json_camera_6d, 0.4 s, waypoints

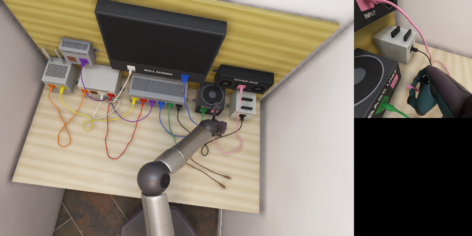R 184 20 1186, -25 -17 95, 93 22 28, 0, tips 18 36 106, 19 56 108, 7 45 63, -10 43 56, -22 42 51. Base. Camera 1158, 11 -31 -94
{"arm": {"position": [0.184, 0.020, 1.186], "rotation": [0.261, -0.960, -0.103, 0.933, 0.223, 0.283], "gripper": 0.000, "thumb": [0.018, 0.036, 0.106], "index": [0.019, 0.056, 0.108], "middle": [0.007, 0.045, 0.063], "ring": [-0.010, 0.043, 0.056], "little": [-0.022, 0.042, 0.051]}, "base": [0.000, 0.000, 0.000]}

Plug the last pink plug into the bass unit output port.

{"arm": {"position": [0.186, 0.002, 1.194], "rotation": [0.264, -0.961, -0.085, 0.929, 0.230, 0.291], "gripper": 0.000, "thumb": [0.019, 0.045, 0.102], "index": [0.021, 0.046, 0.103], "middle": [0.007, 0.045, 0.063], "ring": [-0.011, 0.042, 0.056], "little": [-0.022, 0.042, 0.051]}, "base": [0.000, 0.000, 0.000]}
